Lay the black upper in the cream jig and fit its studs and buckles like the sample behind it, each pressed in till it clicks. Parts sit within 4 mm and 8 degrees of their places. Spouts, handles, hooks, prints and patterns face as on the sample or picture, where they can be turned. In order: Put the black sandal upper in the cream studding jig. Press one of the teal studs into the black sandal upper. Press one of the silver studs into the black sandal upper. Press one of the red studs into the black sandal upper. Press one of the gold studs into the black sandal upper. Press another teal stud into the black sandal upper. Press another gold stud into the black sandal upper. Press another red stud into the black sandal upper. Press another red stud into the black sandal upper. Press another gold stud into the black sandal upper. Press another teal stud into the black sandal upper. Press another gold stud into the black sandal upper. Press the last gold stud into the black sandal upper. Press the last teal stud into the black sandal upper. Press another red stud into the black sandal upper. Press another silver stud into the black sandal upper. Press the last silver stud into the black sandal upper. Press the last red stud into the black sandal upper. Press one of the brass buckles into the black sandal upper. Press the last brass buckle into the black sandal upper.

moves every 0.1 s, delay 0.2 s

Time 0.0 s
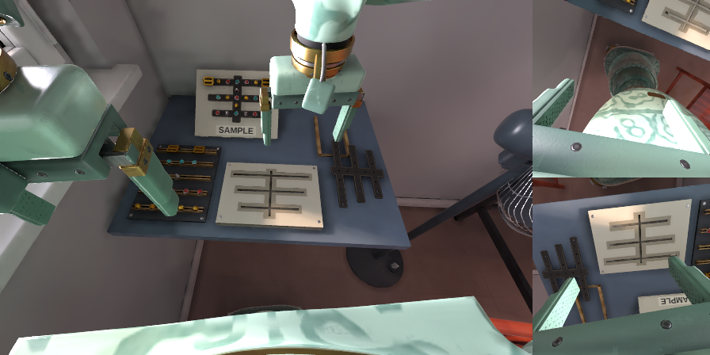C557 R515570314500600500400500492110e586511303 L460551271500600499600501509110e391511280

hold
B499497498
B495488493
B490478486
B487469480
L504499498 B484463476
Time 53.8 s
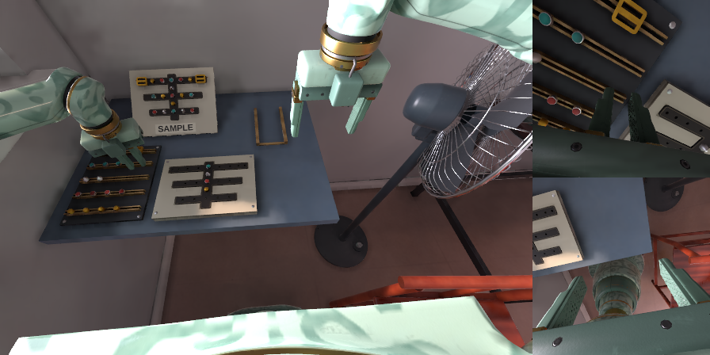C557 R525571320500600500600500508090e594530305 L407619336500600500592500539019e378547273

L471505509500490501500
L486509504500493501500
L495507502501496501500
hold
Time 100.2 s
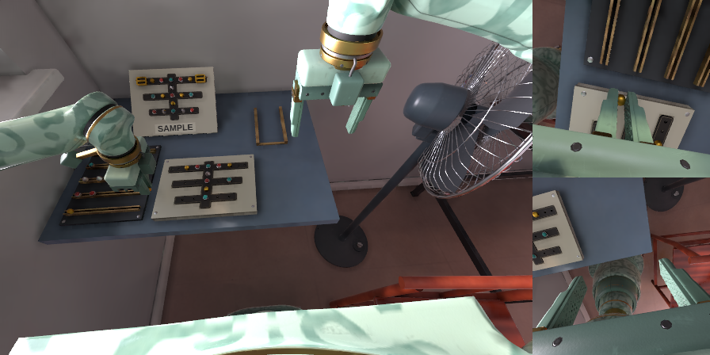C557 R525571319501600500600499508090e594529305 L429618317486599499492500600010e382552276

L549499513
L548500512
L544502511500500499500
L538505510
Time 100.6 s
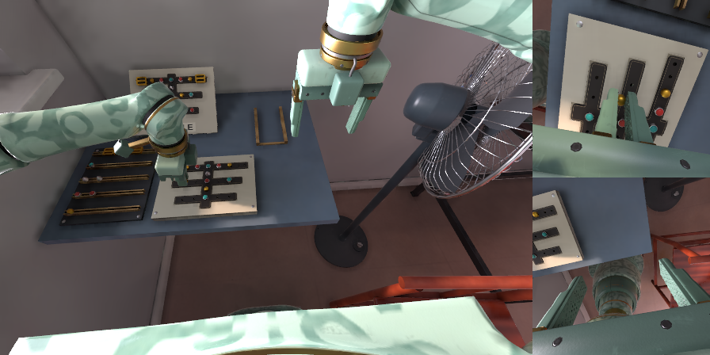C557 R525571319501600500600499508090e594529305 L450618323486599499492500600010e399554289

L523509506
L509511502
L502507500
hold
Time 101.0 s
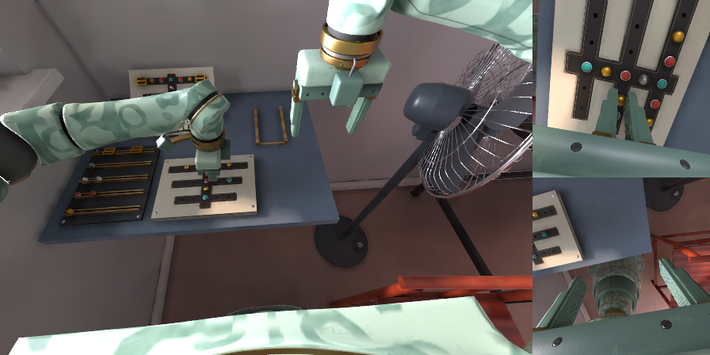C557 R525571319500600500600500508090e593529305 L463621327486599499492500600010e409557294

hold
hold
L499502500
L498504500
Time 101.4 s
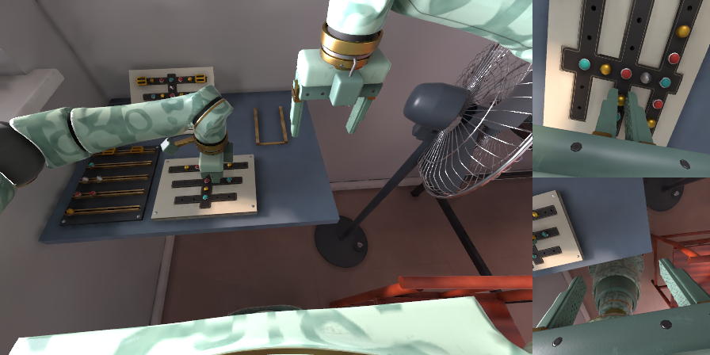C557 R525571319500600500600500508090e593529305 L464622327486599499492500600010e409557294

L499505500
L500506500
L500510499
L500513500
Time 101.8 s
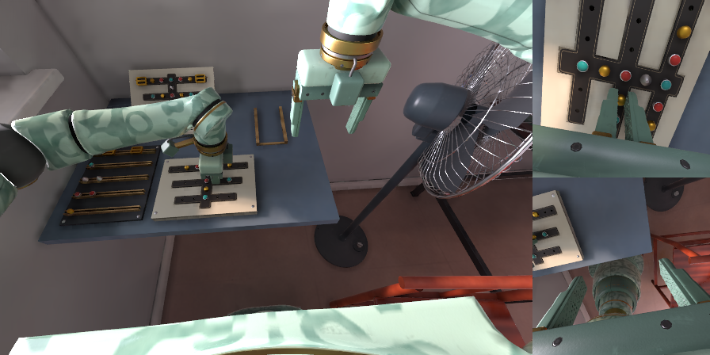C557 R525571319500600500600500508090e594529305 L463624327486599499492500600010e409559294

L500514500
hold
hold
hold
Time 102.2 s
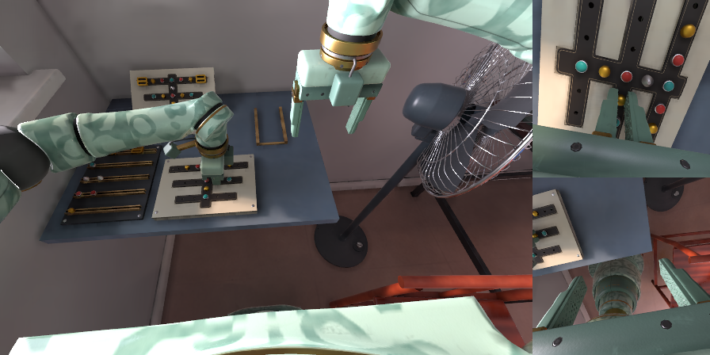C557 R525571320501600500600499508090e594530306 L464625328486599500492499600010e409559294

L500507500
L500502500500500500510
L500500500500500500509
hold
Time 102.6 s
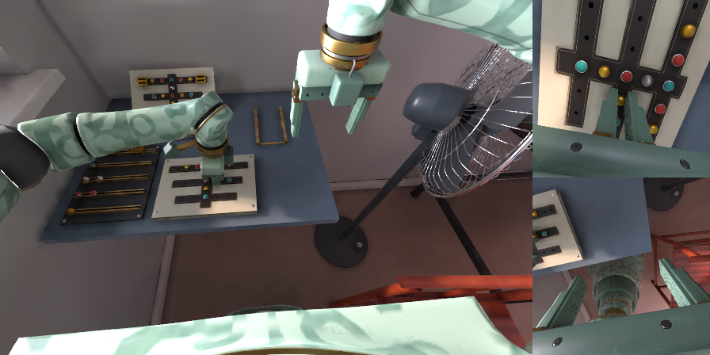C557 R525571320501600500600499508090e594530305 L463625328486599499492500600010e409559294

L500499499
L500498499
L500493499
L497487499
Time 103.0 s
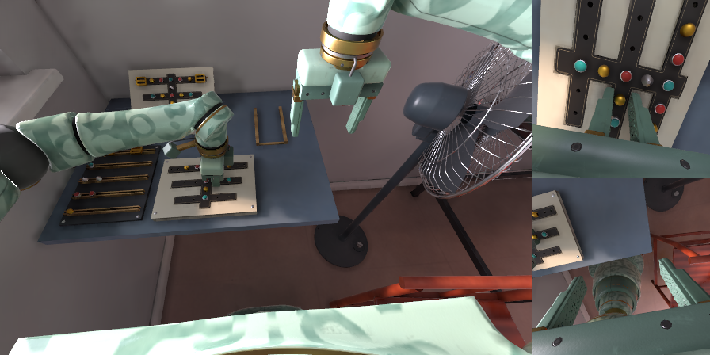C557 R525571319500600500600500508090e594529305 L463625327486599499492500600019e409559294

L484484496
L470485492500500500503
L458491489500500501500e464494481
L451498487500500502500
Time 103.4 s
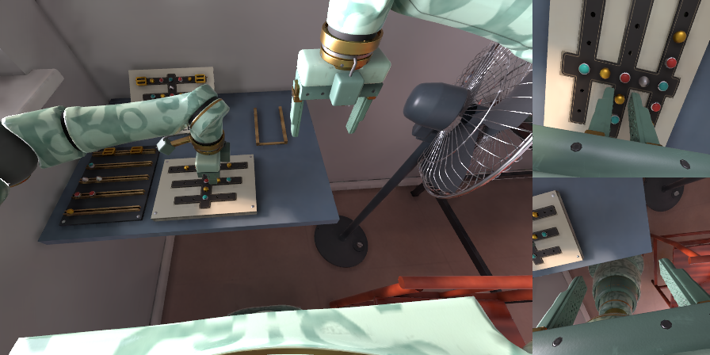C557 R525571319500600500600500508090e593529305 L459620326486599499492500600019e402554291

L448500486499500503500
L447500487499500504503
L448500487500500504503
L448499486500500504500
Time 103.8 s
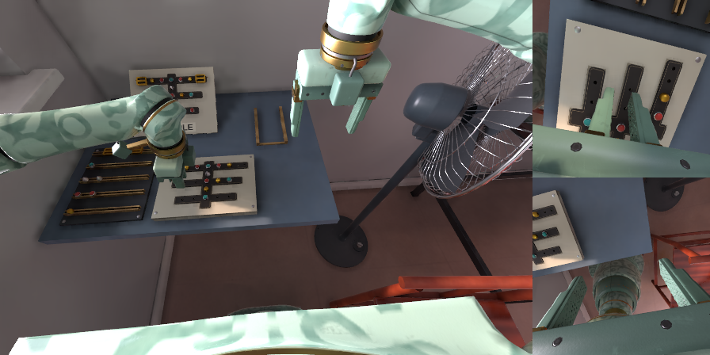C557 R525571319500600500600500508090e594529305 L437618320483599499492500600019e386552280

L447499486499500505500
L448500487499500505500
L448500487500500505500
L448499487500500504500
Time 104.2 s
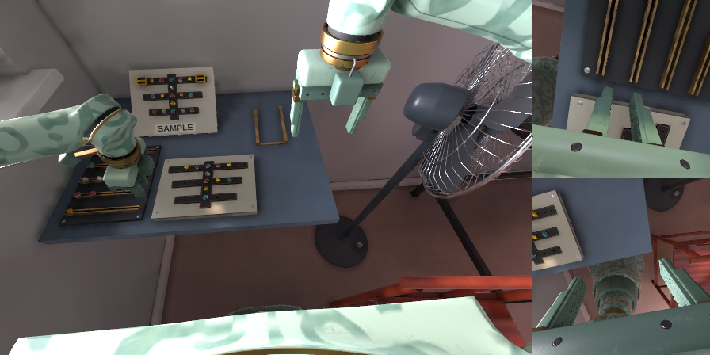C557 R525571319500600500600500508090e594529305 L414618314477597498492500600022e374548266

L448499487500500504500
L448500487500500505500
L451500487500500505500
L457501488499499504500
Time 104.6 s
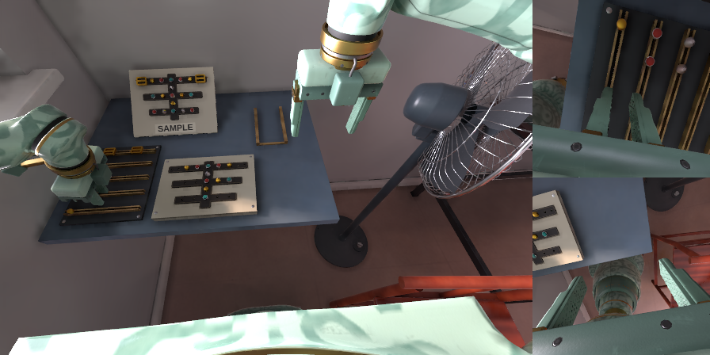C557 R525571319500600500600500508090e594529305 L391618308472596498492499600022e366545251

L471505492499499503500
L486508497500500503500
L495506499
hold
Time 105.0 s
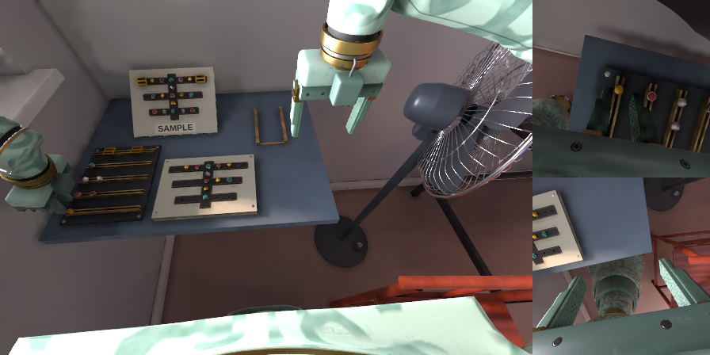C557 R525571320500600500600500508090e594529305 L376620303467594497492500600022e364544244

hold
hold
L501505500
L501511499
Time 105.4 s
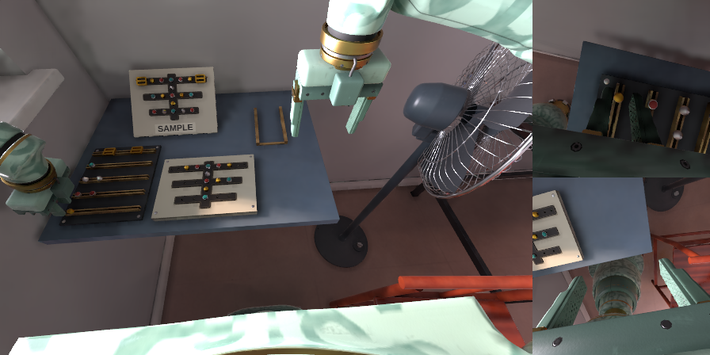C557 R525571320501600500600500508090e594529305 L375621303466594498492500600022e364544244

L500510499
L500505499
L500502499
hold
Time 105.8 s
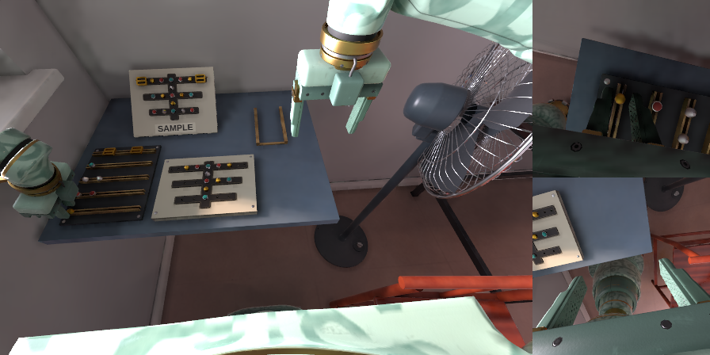C557 R525571319501600500600499508090e594529305 L375625303466594497492500600022e364546245

hold
L500499500500500500478
hold
hold
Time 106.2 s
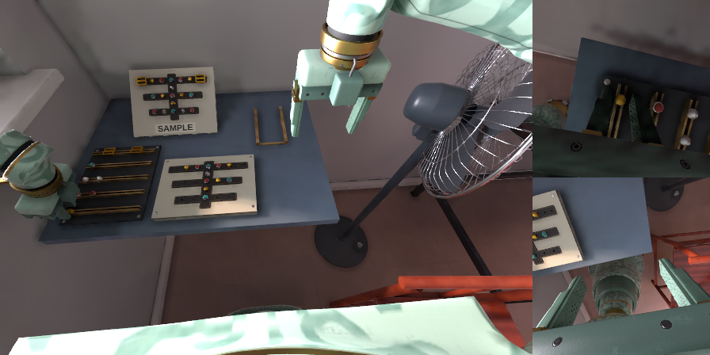C557 R525571319501600500600500508090e594529305 L375625303466594498492500600022e364546245

hold
hold
L500493500
L503486500
L514482503
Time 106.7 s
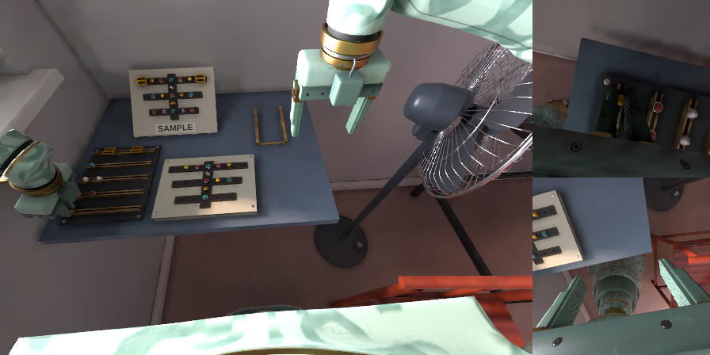C557 R525571319501600500600499508090e594529305 L375624303466594497492500600009e364545245

L528482507
L540489511
L548496514
L552499515
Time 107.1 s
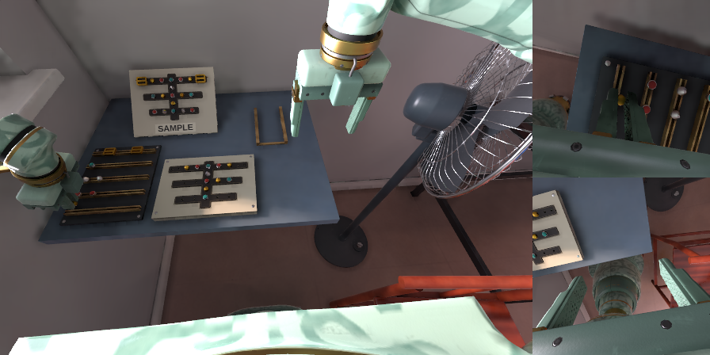C557 R525571320501600500600499508090e594529305 L386617306466594498492499600009e366545251

L552500514
L552500514500500499500
L552500514
L551499514
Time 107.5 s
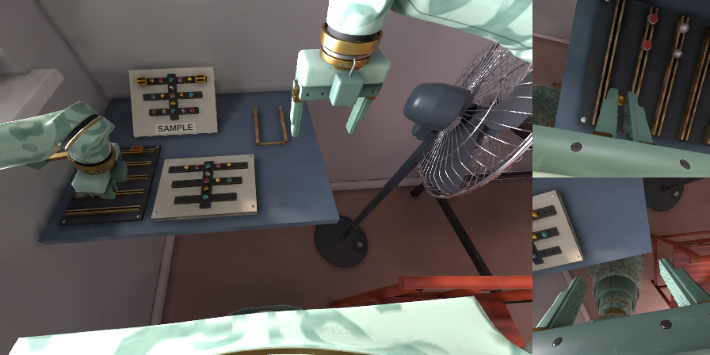C557 R525571319501600500600499508090e594529305 L409617313465594498492500600009e376547269

L551499514e536500537
L551499514e538498535
L551500514500500499500
L548502513
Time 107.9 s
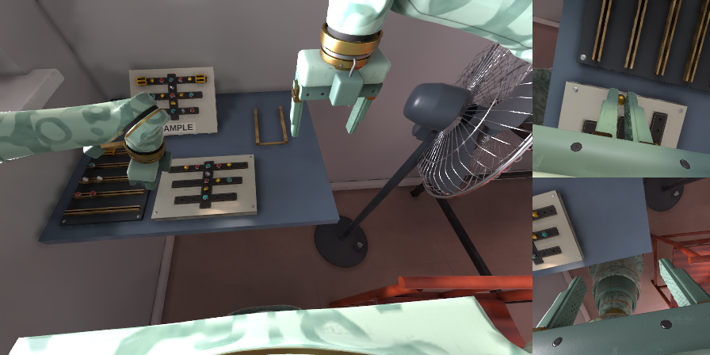C557 R525571319501600500600499508090e594529305 L431617320465594498492499600009e391548285

L542504511
L526508506e524501512
L511511502e512501505
L502508501
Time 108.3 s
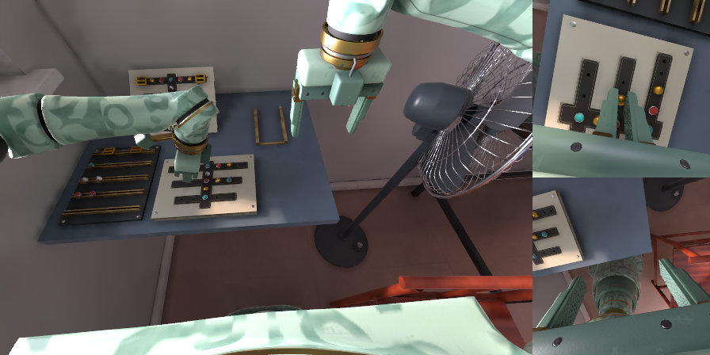C557 R525571319500600500600500508090e593529305 L448619325465594497492500600009e406549294

hold
hold
hold
L499501499
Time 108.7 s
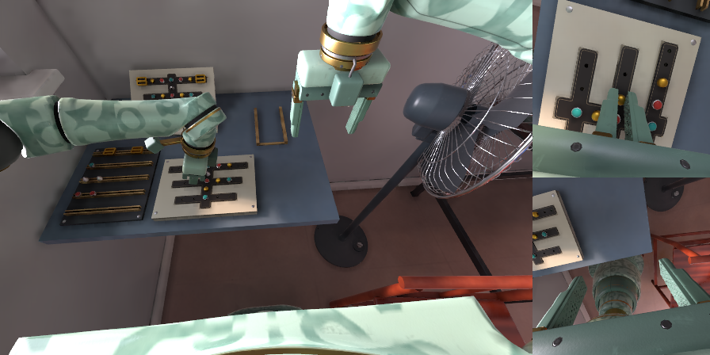C557 R525571320501600500600500508090e594530305 L449622326466594498492499600009e407550294

L498504500
L499505500
L500506499
L500510499
L500513500
